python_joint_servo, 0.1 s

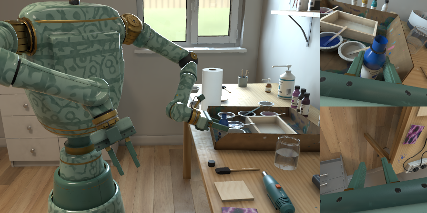R joints 98 40 -117 111 -145 63 -79, 520 -158 163, 47 12 -88, 42 84 34, 35. L joints 48 56 -94 108 25 -120 -12, 442 418 87, 65 68 -34, 72 -69 1, 40. Torso joints 353. Camera 1085 -611 566, -67 68 -31, 71 70 -1
right.servo_j([1.714, 0.695, -2.039, 1.932, -2.537, 1.095, -1.373])
right.gripper.move(0.035)
left.servo_j([0.832, 0.977, -1.648, 1.877, 0.428, -2.097, -0.206])
left.gripper.move(0.040)
torso.move(0.353)

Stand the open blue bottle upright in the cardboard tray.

left.servo_j([0.827, 0.974, -1.650, 1.871, 0.422, -2.095, -0.202])
left.gripper.move(0.033)
